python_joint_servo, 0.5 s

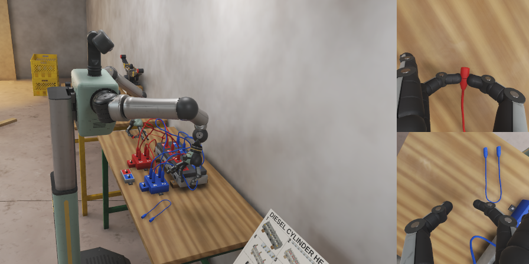R joints 106 43 -126 103 -84 13 18, 429 -343 180, -31 -22 -92, -60 80 1, 34, tips 0 -27 145, 23 102 129, 0 25 147, -23 103 129. L joints 82 67 -122 70 -63 29 56, 392 518 40, -22 -31 -92, -80 60 -2, 7, tips 0 15 128, 23 -84 143, 0 -9 131, -23 -97 133. Torso joints 883. Base. Camera -190 -1623 1026, 42 82 -38, 90 -42 9
right.servo_j([1.846, 0.749, -2.207, 1.804, -1.461, 0.234, 0.313])
right.gripper.move(0.034)
right.move_thumb(0.000, -0.027, 0.145)
right.move_index(0.023, 0.102, 0.129)
right.move_middle(0.000, 0.025, 0.147)
right.move_ring(-0.023, 0.103, 0.129)
left.servo_j([1.439, 1.167, -2.137, 1.226, -1.097, 0.507, 0.984])
left.gripper.move(0.007)
left.move_thumb(0.000, 0.015, 0.128)
left.move_index(0.023, -0.084, 0.143)
left.move_middle(0.000, -0.009, 0.131)
left.move_ring(-0.023, -0.097, 0.133)
torso.move(0.883)
base.move(0.000, 0.000, 0.000)

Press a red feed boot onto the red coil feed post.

right.servo_j([1.843, 0.746, -2.208, 1.799, -1.460, 0.234, 0.311])
right.move_middle(0.000, 0.026, 0.147)
right.move_ring(-0.023, 0.102, 0.130)
left.servo_j([1.635, 1.244, -2.161, 1.332, -1.266, 0.479, 0.972])
left.gripper.move(0.000)
left.move_thumb(0.000, 0.003, 0.121)
left.move_index(0.023, -0.089, 0.141)
left.move_middle(0.000, 0.011, 0.117)
left.move_ring(-0.023, -0.084, 0.141)
